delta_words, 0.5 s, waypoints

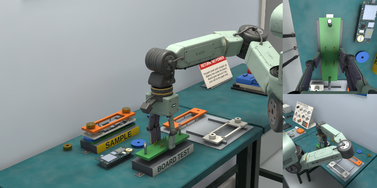R 43 549 1144, 0 100 -1, -75 0 66, 51. Base. Camera 616, -1 33 94, 100 4 0

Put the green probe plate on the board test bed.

R down 16 near 1 open 12 B500500500
